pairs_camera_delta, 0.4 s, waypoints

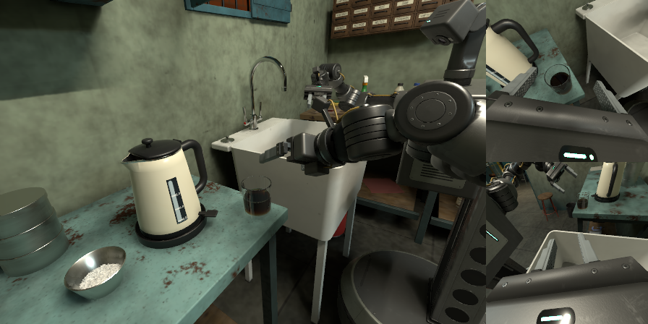R 290 -227 907, -30 70 -65, -95 -14 29, 41. L 100 0 530, -46 20 86, 89 15 44, 110. Camera 651, -8 -91 -40

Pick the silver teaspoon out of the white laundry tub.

R: position x=-77 y=+86 z=-11 rotation rx=+24.4 ry=+11.4 rz=-1.3 grip=-20 | L: position x=+0 y=+0 z=+0
